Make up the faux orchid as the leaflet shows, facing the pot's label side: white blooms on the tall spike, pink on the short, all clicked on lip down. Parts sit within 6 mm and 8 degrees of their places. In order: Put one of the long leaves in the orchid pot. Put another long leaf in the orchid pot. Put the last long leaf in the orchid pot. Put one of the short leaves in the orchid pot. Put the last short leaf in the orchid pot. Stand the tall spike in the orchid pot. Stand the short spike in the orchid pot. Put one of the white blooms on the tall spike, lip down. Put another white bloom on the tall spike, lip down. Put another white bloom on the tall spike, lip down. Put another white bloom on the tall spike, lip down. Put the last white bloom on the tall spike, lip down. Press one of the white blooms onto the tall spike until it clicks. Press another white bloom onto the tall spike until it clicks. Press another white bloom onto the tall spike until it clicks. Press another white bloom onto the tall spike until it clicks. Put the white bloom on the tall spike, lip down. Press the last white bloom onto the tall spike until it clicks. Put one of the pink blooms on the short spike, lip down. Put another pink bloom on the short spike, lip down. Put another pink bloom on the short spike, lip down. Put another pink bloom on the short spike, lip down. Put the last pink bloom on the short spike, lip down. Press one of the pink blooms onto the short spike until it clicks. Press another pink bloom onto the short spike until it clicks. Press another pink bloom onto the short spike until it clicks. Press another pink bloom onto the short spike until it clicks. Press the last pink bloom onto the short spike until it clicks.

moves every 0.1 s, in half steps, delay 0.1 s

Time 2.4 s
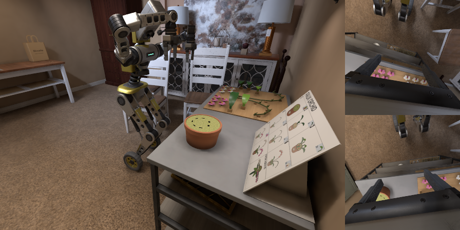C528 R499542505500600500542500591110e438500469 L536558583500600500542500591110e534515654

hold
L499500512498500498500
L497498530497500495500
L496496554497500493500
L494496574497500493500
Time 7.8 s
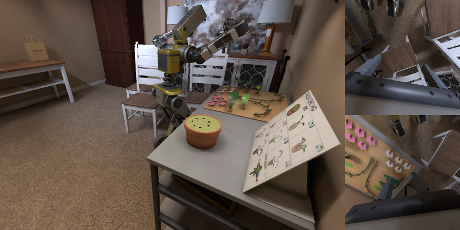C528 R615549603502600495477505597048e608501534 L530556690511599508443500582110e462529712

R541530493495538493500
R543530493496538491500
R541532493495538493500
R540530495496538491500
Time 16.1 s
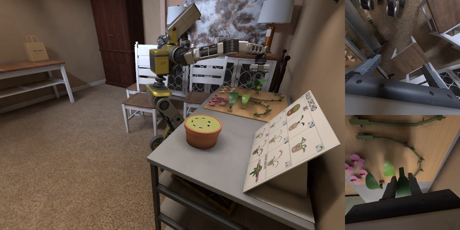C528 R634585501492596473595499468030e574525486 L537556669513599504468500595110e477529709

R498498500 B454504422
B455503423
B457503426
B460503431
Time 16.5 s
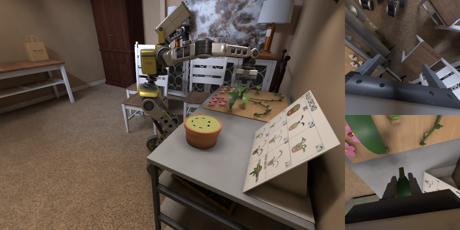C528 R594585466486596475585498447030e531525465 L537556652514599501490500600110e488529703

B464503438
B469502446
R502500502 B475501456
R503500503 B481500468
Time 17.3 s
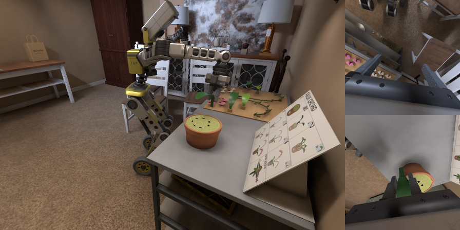C528 R554585444482596478573498432030e492525455 L534556637514599499510500599110e496529697

R500500500
hold
hold
R498498498
R492492482500492500500
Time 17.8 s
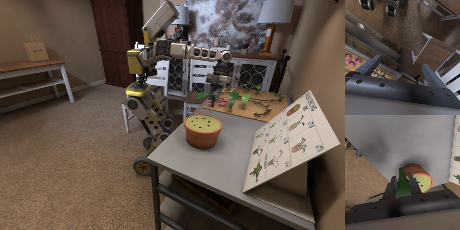C528 R554585444482596478573498432030e492525455 L534556637514599499510500599110e496529697

R482482461498484502500e475512484
R469474436498480502500
R459470417498478502500
R455472408498476502500
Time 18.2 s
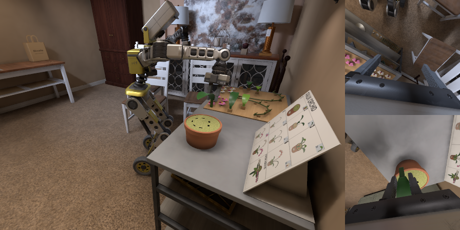C528 R549581434484596475580498441030e484527451 L534556637514599498510500599110e496529697

R454480406497474503500
R452492403495474503500
R454502406495474503500
R461518419497476503500
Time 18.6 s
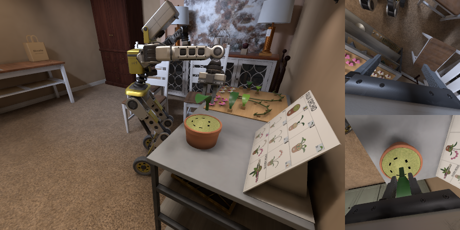C528 R539578413487595471590499457030e475530447 L534556637514599498510500599110e496529697

R471528438498478502500
R482532461498484502500
R492530482498490502500
R497518495
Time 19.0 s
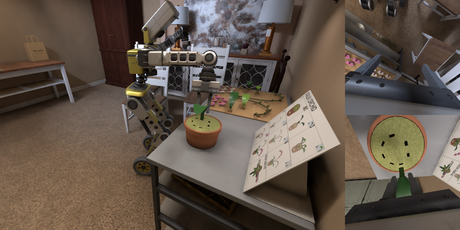C528 R533583402490594468595500470030e471534446 L534556637514599499510500599110e496529697

R500506500
hold
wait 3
R502498500
hold
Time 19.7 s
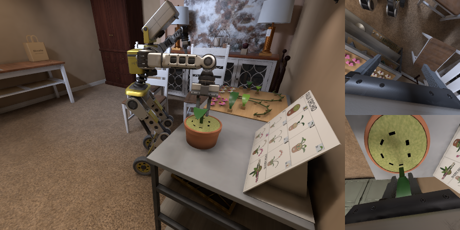C528 R533585402490594468596500471030e471534446 L534556637514599499510500599110e496529697

hold
hold
R498514498498500500500
R497526495
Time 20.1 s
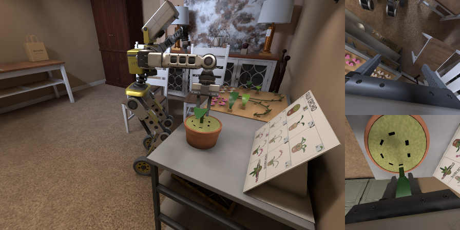C528 R533586402490594467596499471030e471534446 L534556637514599499510500599110e496529697

R497530495498498498500
R498524498
R498518500500500500500
R500512500e504510499
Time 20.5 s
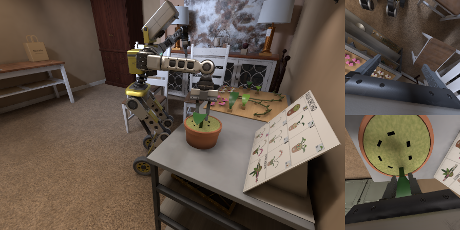C528 R533591401491594466596499471030e470536446 L534556637514599499510500599110e496529697

R502506500
R500502500
hold
hold
R500516500
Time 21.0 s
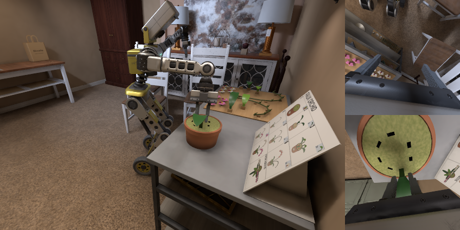C528 R533592401491594467596499471030e470537445 L534556637514599499510500599110e496529697

R500530500
R500532500
R500522500
R500510500
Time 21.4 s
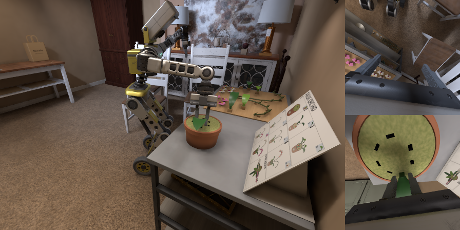C528 R533597401491594466596499471030e471538445 L534556637514599499510500599110e496529697

hold
hold
R500504500500500500510
R500504500500500500509
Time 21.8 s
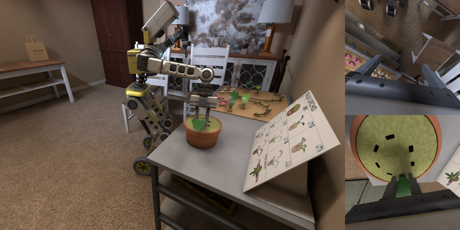C528 R533598401491594466596499471040e471538445 L534556637514599499510500599110e496529697

R500502500
hold
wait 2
R502476509
R504454517500502500509
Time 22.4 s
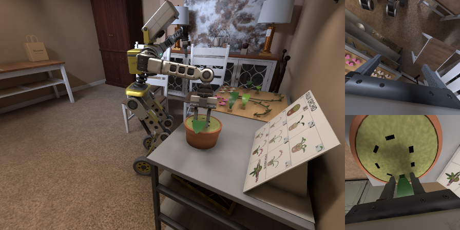C528 R533595402491594466596499471039e470538445 L534556637514599499510500599110e496529697

R512444529502510498500
R520448537502522498500
R533462546503530497500
R538480551505536497500
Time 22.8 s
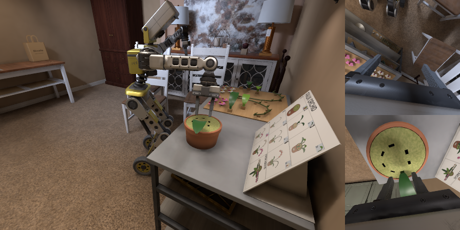C528 R537586409488594469591498458048e474535446 L534556637514599499510500599110e496529697

R541494554504538499500
R545500557502538498500
R546500560502538498500
R546500561505538497500
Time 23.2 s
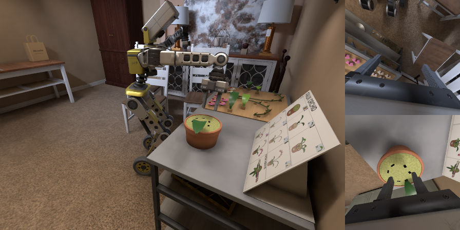C528 R548585423481595477573498432048e486532451 L534556637514599499510500599110e496529697

R548498562505538497500
R546498560502538498500
R539498554502534498500e551490530
R532498542502528498500
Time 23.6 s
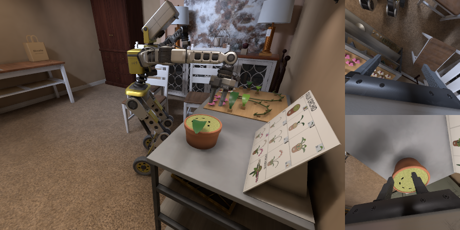C528 R556584434477596484555499416048e498531457 L534556637514599499510500599110e496529697

R519498525502520498500
R509500514500512500500
R503500505500506500500
hold
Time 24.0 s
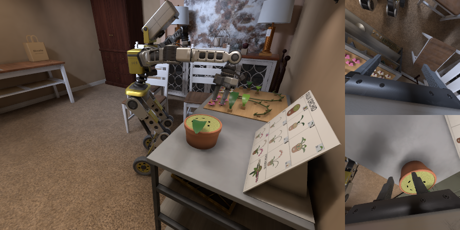C528 R559584438476596487545499411048e501530459 L534556637514599499510500599110e496529697

hold
hold
B501500503
B505500510
B510500520
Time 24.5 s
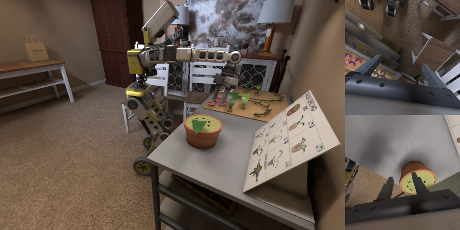C528 R560584438477596487546499411048e503530460 L534556638514599499510500600110e495529698

B515500531
R502500502 B519501542
R502500502 L500500502 B524501551
R503500503 B528502559
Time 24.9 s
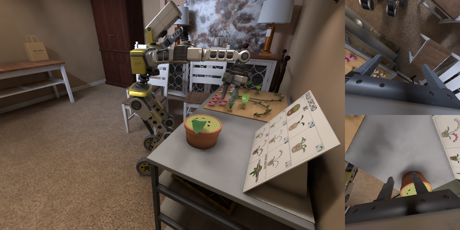C528 R580584450478596485555499416048e524530466 L534556645514599500499500600110e489529702

B531502566
R502500502 B533502572
B535502576
B536503579
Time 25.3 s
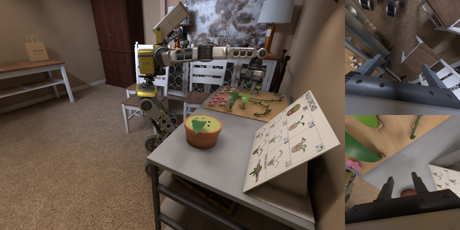C528 R617584478481596481570499429048e560530484 L532556660514599503479500598110e475529707

B537503581
L498500502 B537503581
B536503578
B535502575
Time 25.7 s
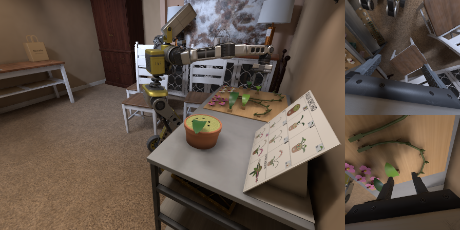C528 R651584521486596477585499448048e594530513 L525556677512599506457500590110e459529709

B533502570
B530502565
B526502557
L500500500 B522501548
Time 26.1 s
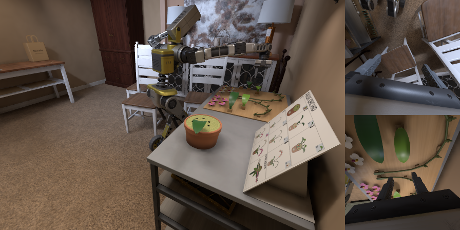C528 R671584563491596474594499466048e616530542 L516556690511599508439500579110e446529708

B518500539
R501500496 B513500529
B508500518
R499498496 L500500498 B503500507
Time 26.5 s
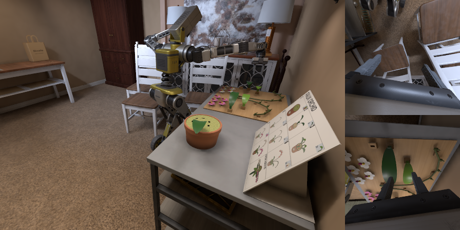C528 R679584586494596473597499476048e625530557 L511556696510599509431500573110e440529706

R499500496
hold
R500500500
hold
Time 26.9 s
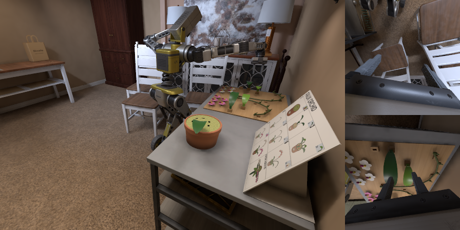C528 R679584586495596474597499477048e625530556 L510556696510599509431500572110e440529706

hold
hold
R496506509500506500500
R492514519500514500500
R486526534498522502500
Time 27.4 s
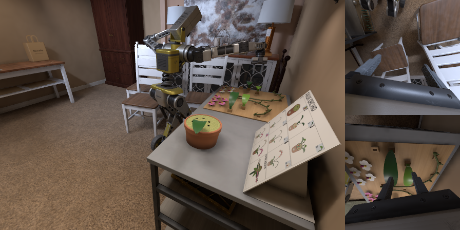C528 R678585587494596474597499474048e625531558 L510556696510599509431500572110e440529706

R482534543498526502500
R483536541498526502500
R487534532500522502500
R492528519500516500500
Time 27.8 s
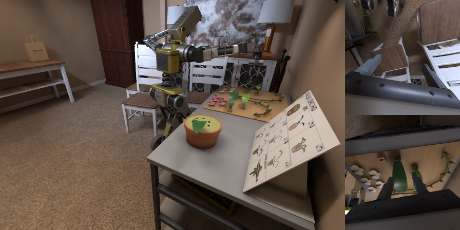C528 R675592596488596474590500457048e626535565 L510556696510599509431500572110e440529706

R496522509500510500500
R497512503
R500504502
hold
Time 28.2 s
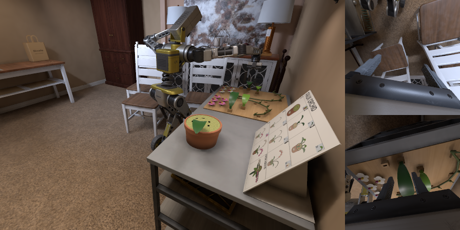C528 R674596598486596475587500451048e626536566 L510556696510599509431500572110e440529706

hold
hold
R500500498
hold
R500500498
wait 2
R498524498
R498550498
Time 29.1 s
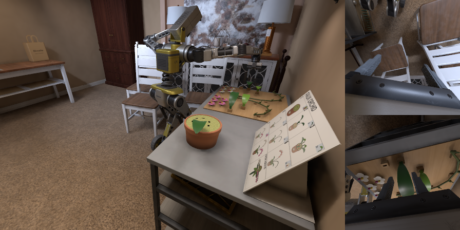C528 R674597597486596475587500452048e626537566 L510556696510599509431500572110e440529706

R499566496
R499566496
R497554495
R495538495
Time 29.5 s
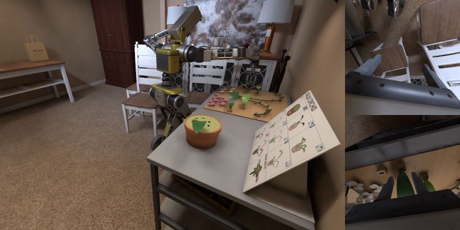C528 R674611596486596474587500452048e626543566 L510556696510599509431500572110e440529706

R497518495
hold
hold
R500500500500500500460
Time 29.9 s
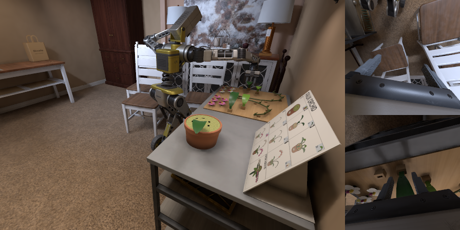C528 R673613596486596475587500452048e626544565 L510556696510599509431500572110e440529706

R500500500500500500460
R500500500500500500467
hold
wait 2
R500478500
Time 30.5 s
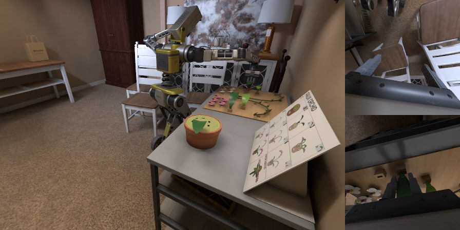C528 R673613595486596475587500452031e626544565 L510556696510599509431500572110e440529706

R499454496
R503430488500502500500
R506418475500504502500
R513420452500506502500
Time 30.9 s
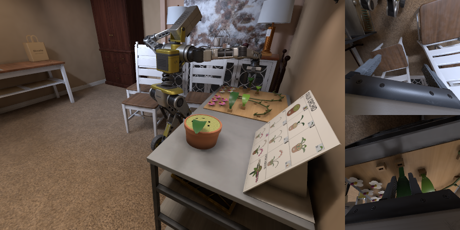C528 R674600593486596475587500450031e626538561 L510556696510599509431500572110e440529706

R518428428500508502500
R522440413498510502500
R519450406498510502500
R512456400498510502500
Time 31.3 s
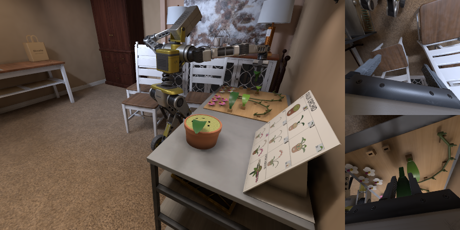C528 R678586576483595475583501445031e625533552 L510556696510599509431500572110e440529706

R507460397498510502500
R503466396496508501500
R498470399495508503500
R492474408496508501500
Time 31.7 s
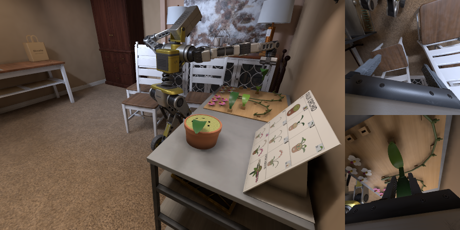C528 R678578554480595475579501439031e622531541 L510556696510599509431500572110e440529706

R489478422498506502500e483492455
R490486442498504502500
R494492462498504502500
R496496481
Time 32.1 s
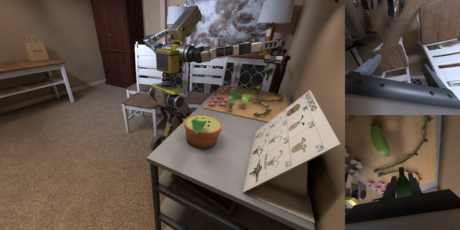C528 R676575541478594474577500436031e619531533 L510556696510599509431500572110e440529706

R499498494498502500500
hold
hold
hold
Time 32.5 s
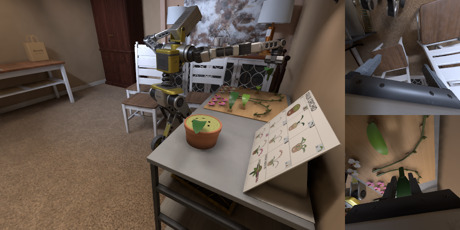C528 R676575540478594474576500436031e619531533 L510556696510599509431500572110e440529706

hold
B500500496
B500500488
R500500500 B500500479
B500500470
R498500498 B500500462
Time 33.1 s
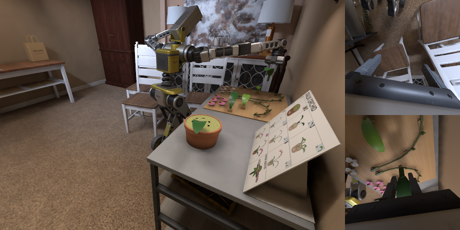C528 R673575532477594475574500432031e616531527 L515556696510599509434500575110e446529710

L502500500 B500500455
B500500448
B500500441
R500500498 L500500498 B500500435
